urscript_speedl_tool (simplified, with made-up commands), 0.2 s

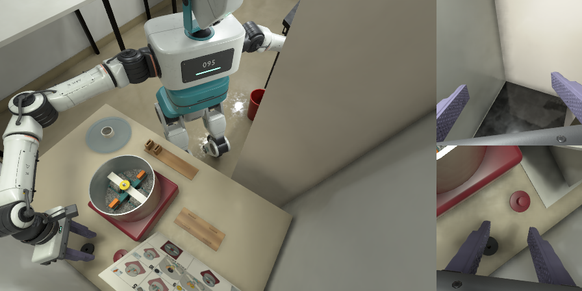R -343 740 37, 24 96 -15, 28 -21 -94, 58. L 468 490 567, -7 52 -85, -100 -6 5, 128. Base. Camera 1627, 7 87 49, 100 -8 0

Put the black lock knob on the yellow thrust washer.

right: speedl(in_tool([-0.073, -0.026, 0.056, 0.32, -0.12, -0.60]), a=5)
right: rq_move(139)
left: speedl(in_tool([0.000, 0.000, 0.000, 0.00, 0.00, 0.00]), a=5)
left: rq_move(0)
set_base([0.000, 0.000, 0.00])
